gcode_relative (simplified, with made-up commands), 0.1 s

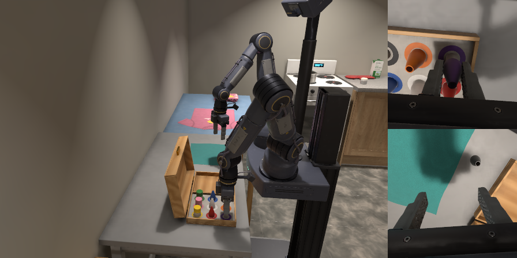R 320 -140 180, 0 -1 -100, -50 87 0, 70. L 276 312 60, -1 0 -100, 0 100 0, 24. Base. Camera 311 1249 783, 9 -92 -38, -99 -10 0

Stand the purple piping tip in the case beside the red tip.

T2 G91 G1 X0.9 Y-0.5 Z-5.7 A0.0 B0.0 C0.0 S18.0
